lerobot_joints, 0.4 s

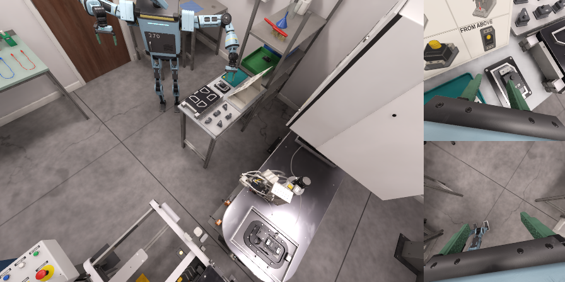R joints 54 108 -21 139 -74 82 41, 279 -394 314, 28 0 -96, -1 -100 0, 110. L joints 36 104 -64 91 -51 23 -28, 351 668 91, 54 -2 -84, 8 -99 7, 54. Torso joints 505. Base. Camera 1675 254 1337, -45 14 -88, 5 99 14
{"right_j1.pos": 54.2, "right_j2.pos": 108.4, "right_j3.pos": -21.5, "right_j4.pos": 139.4, "right_j5.pos": -74.2, "right_j6.pos": 82.1, "right_j7.pos": 41.1, "right_grip.pos": 100, "left_j1.pos": 35.9, "left_j2.pos": 104.1, "left_j3.pos": -63.7, "left_j4.pos": 91.0, "left_j5.pos": -51.4, "left_j6.pos": 23.1, "left_j7.pos": -27.9, "left_grip.pos": 49, "t1.pos": 505.5, "forward.pos": 0.0, "left.pos": 0.0, "turn_left.pos": 0.0}

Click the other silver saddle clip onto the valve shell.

{"right_j1.pos": 54.1, "right_j2.pos": 108.4, "right_j3.pos": -21.4, "right_j4.pos": 139.5, "right_j5.pos": -74.3, "right_j6.pos": 82.2, "right_j7.pos": 41.1, "right_grip.pos": 100, "left_j1.pos": 58.3, "left_j2.pos": 102.9, "left_j3.pos": -85.9, "left_j4.pos": 81.3, "left_j5.pos": -23.7, "left_j6.pos": 36.4, "left_j7.pos": -77.0, "left_grip.pos": 49, "t1.pos": 505.5, "forward.pos": -0.1, "left.pos": 0.1, "turn_left.pos": 0.0}
